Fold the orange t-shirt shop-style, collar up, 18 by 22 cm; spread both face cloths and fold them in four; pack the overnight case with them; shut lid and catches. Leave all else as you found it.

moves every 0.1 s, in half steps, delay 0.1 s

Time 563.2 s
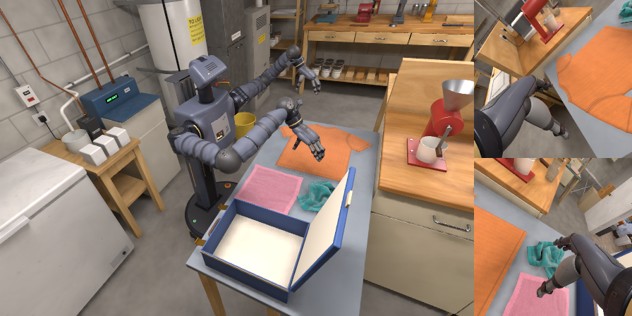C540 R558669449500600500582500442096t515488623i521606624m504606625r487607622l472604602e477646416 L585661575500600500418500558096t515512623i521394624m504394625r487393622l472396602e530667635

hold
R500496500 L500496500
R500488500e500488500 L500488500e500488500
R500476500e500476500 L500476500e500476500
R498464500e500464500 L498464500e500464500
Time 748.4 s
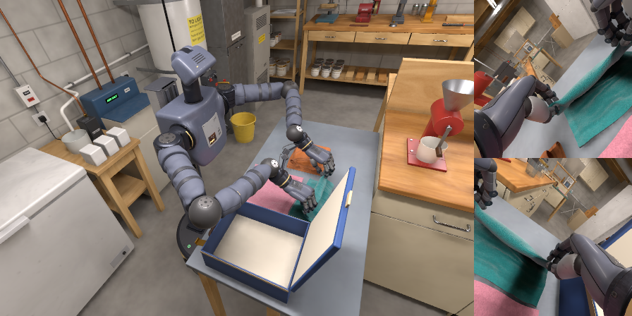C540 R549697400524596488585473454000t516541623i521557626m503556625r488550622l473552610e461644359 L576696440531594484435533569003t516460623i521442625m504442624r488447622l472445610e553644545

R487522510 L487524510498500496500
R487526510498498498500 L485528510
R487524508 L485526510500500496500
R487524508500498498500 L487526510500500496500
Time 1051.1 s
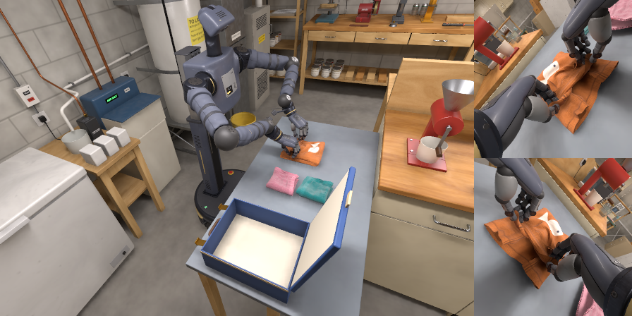C540 R550707495511599500599489495003t516540622i521557624m504559624r487555621l473557610e476633434 L566707526507599490438512578001t516459623i521443625m504443625r487447622l473445609e571640624

hold
hold
hold
R500498500500500502500 L500498500500500502500
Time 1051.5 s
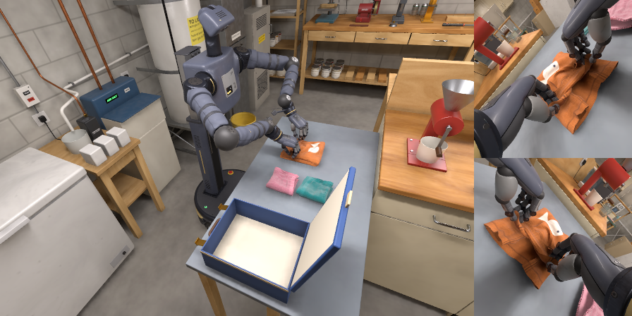C540 R550707494511599500599489495003t516540622i521557624m504559624r487555621l473557610e476633434 L566707525507599490438512578001t516459623i521443625m504443625r487447622l473445609e571640624

R500496498502500504500t500510497i500494498m500497499 L502496500502500504500t500495499i500504499m500502500
R502494498502500504500t501517493i500490496m500495498 L504494500502500504500t500497499i500503499m500501500r500498500l500499500
R502496498502500504500t501515494i500491497 L502496500502500504500t499503501i500499500m500498500r500494500l500495500
R500498498t500509496i499493498m500499500r500501500l500502500 L500498502502500504500t499507501i500497500m500496500r500492500l500494500
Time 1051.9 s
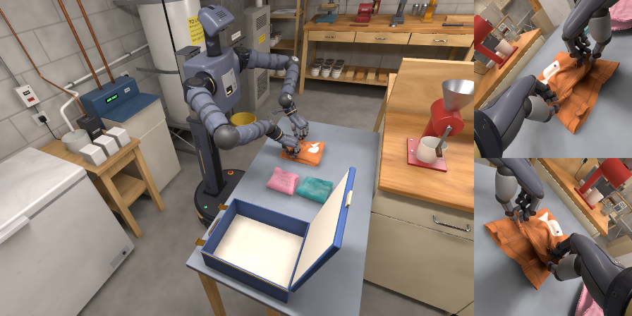C540 R550706494509600501599491494000t516542622i521557624m504557624r487555621l473557610e476632434 L566706525505599491438510578001t516459623i521443625m504444625r487447622l473445609e571639624

R498500498502500502500t499497500i499500500m500504501r500505500l499506500 L500500504502500504500t499509501i500495500m500495500r500492500l500493500
R496500498502500504500t499489503i500504501m500506502r500508500l500506500 L500500504500500504500t499508501i500495501m500496501l500494500
R496502498502500504500t499487503i500506501m500506502r500508500l500507500 L498502504500500504500t500506501i500496501m500496501r500496500l500495500
R496502498502500502500t499488502i501507501m500505501r500506500l500506500 L498502502500500504500i500497500m500497500r500497500l500496500
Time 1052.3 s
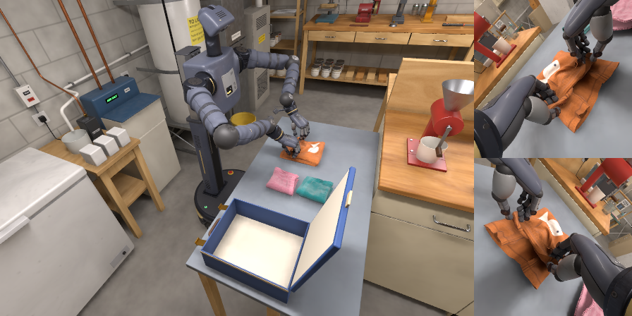C540 R550706494507600503600493494005t516539622i521558625m504559624r487559621l472561610e476631433 L566706526502600492438507578014t515467624i521439625m504439625r487438622l473437609e571638624

R498502498502500502500t500494500i500504500 L498502502500500504500t500503500i500497500m500496500r500496500l500496500
R496502500502500504500t500496500i500504500m500504500r500504500l500504500 L498502504500500504500t500503500i500497500m500496500r500496500l500496500
R496502500504500504500 L498502504500500504500t500503500i500497500
R494502501505500506500t500498500i500503500m500503500r500503500l500503500 L496502504503500506500t500503500i500497500m500498500r500498500l500498500
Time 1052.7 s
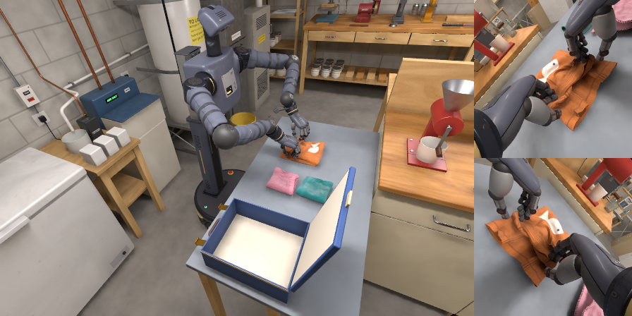C540 R549707494505600505600495494023t515528624i521566625m504565625r487566621l472568610e475631433 L566707527499600493437505578023t515472625i521434625m504434625r487433622l472431609e571638625

R494502501503500508500t500497500i500503500m500503500r500503500l500503500 L496502504505500507500t500503500i500497500m500498500r500498500l500498500
R494502503503500508500t500498500 L494502505505500507500m500498500l500498500
R492502503505500507500t500497500i500502500m500502500r500502500l500502500 L493502505503500508500t500502500i500498500m500497500r500498500l500498500
R490502503505500507500 L491502505503500508500m500498500l500498500
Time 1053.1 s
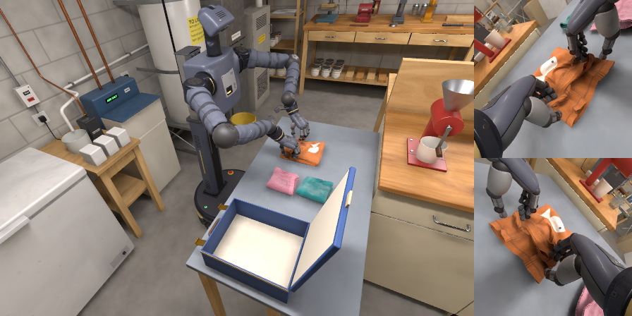C540 R548707494501600507600500494028t515525624i521568625m504569626r487569621l472571610e476630433 L565707528494600495437500578028t515475625i521431625m504432625r487431622l472429609e571637625

R491502505505500507500i500501500m500501500l500501500 L491500505505500507500t500502500r500498500
R489502505503500506500 L489500505503502506500t500501500
R487500506i500501500m501502500r500501500l500501500 L489500507
R485500508 L485502510500500502500
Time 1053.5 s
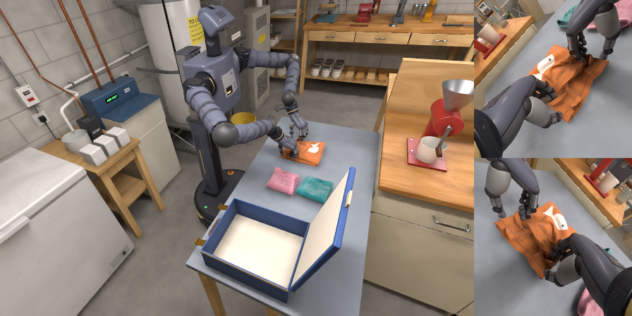C540 R546707495496599510600505494031t515524624i521570625m504570625r487570621l472572610e476629433 L563707529489599498438495578031t515476625i521430625m504430625r487429622l472428609e572636625

R483500510m500501500 L485500508t500501500i500499500m500499500l500499500
R483500508 L485500508
R485500508500500502500t500499500i500501500l500501500e498494496 L485500508r500499500
R485500508 L483500508
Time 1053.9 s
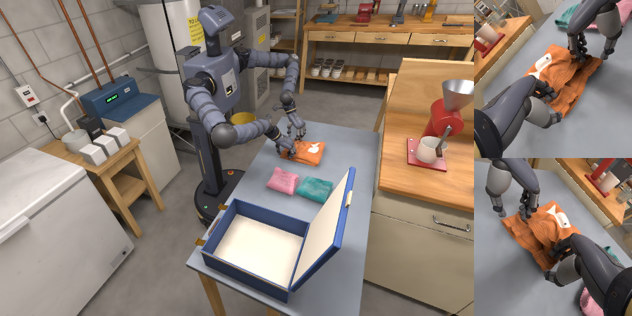C540 R542707497495599510600505494033t515523624i521570625m504571625r487571621l472573610e474630432 L560707530488599498438495578033t515477624i521429625m504429625r487429622l472427609e571637627

R485500510r500501500 L483500510l500499500
R483500508 L485500510e500496502
R483500508t500499500m500501500l500501500 L485500508502500502500t500501500i500499500m500499500
R485500508 L485498508
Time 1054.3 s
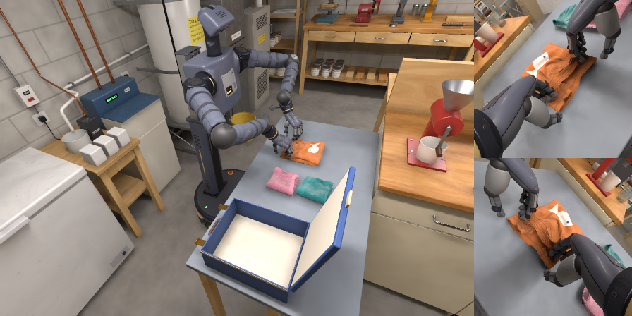C540 R539707499495599510600506494034t515523624i521571625m504571625r487572621l472573610e474630432 L556708533488599498438495578033t515477624i521429625m504429625r487428622l472426609e571637628

R487500508502498502500i500501500 L485500508
R485496508 L487496508
R487490506500500500500 L487490508
R490482503 L491482507
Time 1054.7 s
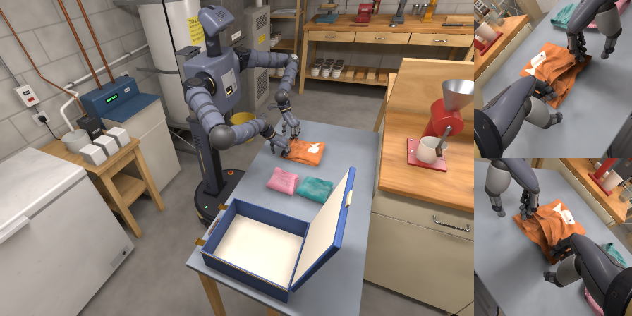C540 R535707500494599511600507495035t515522624i521572626m504572625r487572621l472574610e472630431 L553707534488599499438493578035t514478624i521428625m504428626r487428622l472426609e571637628

R492474503498500498500t500499500r501501500l500501500 L493474505500500498500t501501500i500499500r500499500l500499500
R496468502498500496500 L496468500498500496500
R498464502m500501500e497476494 L496464500m500499500
R498462502500500498500e497472494 L498462500498500498500t500501500
